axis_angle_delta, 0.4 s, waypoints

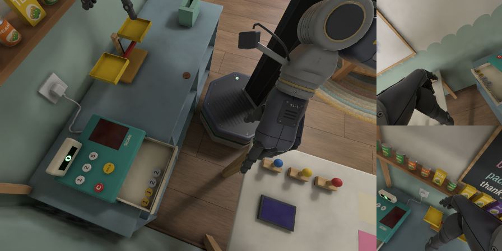R 580 -69 407, 17 17 -97, 72 -69 0, 96, tips 15 -12 123, 21 106 124, 4 106 125, -13 107 122, -28 104 102. L 431 336 323, 16 -5 -99, -60 -80 -6, 71, tips 15 12 123, 15 -105 124, 6 -43 75, -10 -40 68, -21 -39 61. Camera 596 381 696, -17 -34 -93, -90 44 1

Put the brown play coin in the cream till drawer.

right position: 0.0 0.0 0.0; rotation: 0.66 -0.76 0.01 0.1
left position: -0.8 -5.5 -2.1; rotation: -0.23 -0.11 -0.97 7.5; gripper: 4.2; thumb: 0.0 -2.0 -0.5; index: 0.0 2.3 -1.0; middle: 0.0 0.0 0.0; ring: 0.0 0.0 -0.2; little: 0.0 0.0 -0.1
